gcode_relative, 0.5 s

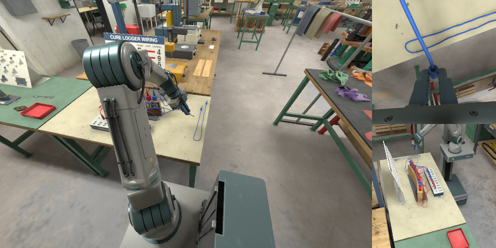R 63 -486 169, -49 -6 -87, -20 -96 18, 12. Base. Head -77 47. Camera -59 72 680, 15 -66 -73, -97 -22 0

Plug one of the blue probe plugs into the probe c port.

G91 G1 X113.9 Y-4.3 Z32.0 A-8.6 B-13.6 C-9.2 S0.5
